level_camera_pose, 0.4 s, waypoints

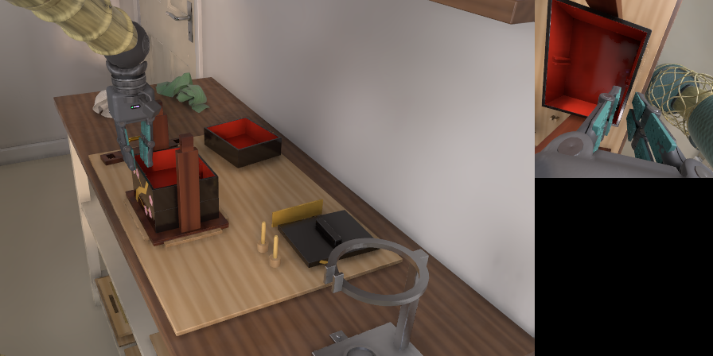R -245 515 994, 2 100 1, -88 2 -47, 22. Base. Camera 1517, 2 49 87, 100 -4 0
R439629498502600501412502453022 B500500500

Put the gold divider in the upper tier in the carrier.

R455622499501600501429501429025
